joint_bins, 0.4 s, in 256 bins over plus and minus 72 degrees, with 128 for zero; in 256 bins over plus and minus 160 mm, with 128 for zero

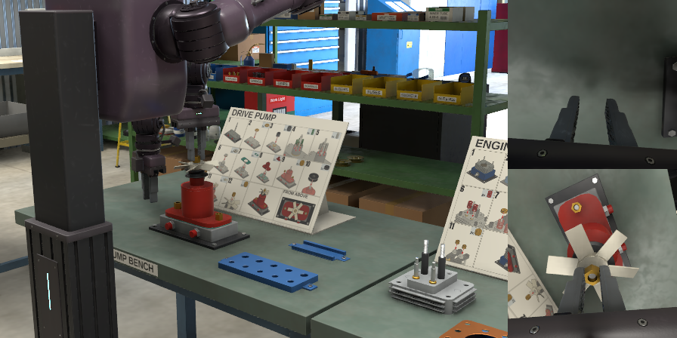R joints 107 8 -108 130 -68 3 138, 258 0 202, 0 0 -100, -95 31 0, 16. L joints 82 57 -124 126 -58 -27 -40, 285 218 52, 0 0 -100, -22 -98 -1, 29. Torso joints 810. Base. Camera -908 -1270 574, 71 66 -23, 68 -74 -1

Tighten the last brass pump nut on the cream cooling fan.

126 129 130 128 125 127 150 72 128 128 128 128 128 128 128 68 128 128 128 128
